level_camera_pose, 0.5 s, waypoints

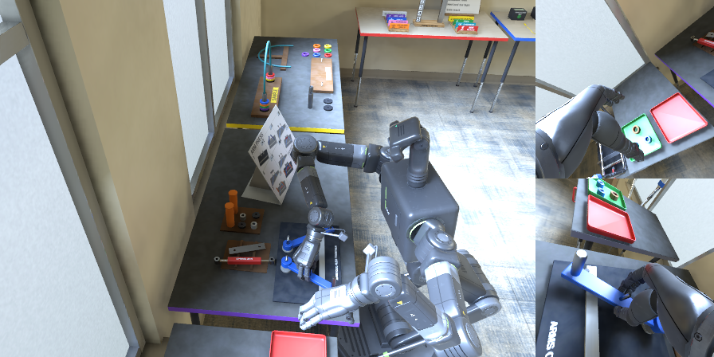R 153 1260 984, 6 100 -5, -59 -1 -81, 22, tips 15 26 125, 23 63 125, 6 63 125, -10 43 56, -22 42 51. L 151 942 601, 0 100 0, 99 0 -10, 96, tips 15 12 123, 21 -106 124, 4 -106 125, -13 -107 122, -28 -104 102. Base. Camera 1313, 0 63 77, 100 0 0
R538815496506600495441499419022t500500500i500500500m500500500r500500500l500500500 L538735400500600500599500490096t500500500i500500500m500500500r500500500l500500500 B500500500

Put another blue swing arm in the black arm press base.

R538818496504600497440499420007t503532489i498483493m499486494l501499501
